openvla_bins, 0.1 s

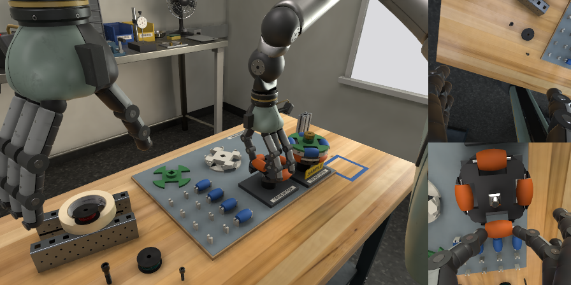R 116 41 717, 2 89 45, 63 34 -70, 33, tips 0 -26 144, 23 77 145, 0 25 148, -23 78 145. L -135 25 314, 0 87 49, 58 -39 71, 126, tips 0 76 145, 23 -74 147, 0 -74 147, -23 -74 147. Base. Camera 513, 0 -87 -49

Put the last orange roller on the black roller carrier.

128 128 128 128 128 128 38 128 128 128 128 128 128 128 128 128 128 128 128 128 128 128 128 128 128 255 128 128 128 128 128 128 128 128 128 128 128 128 128 128 128
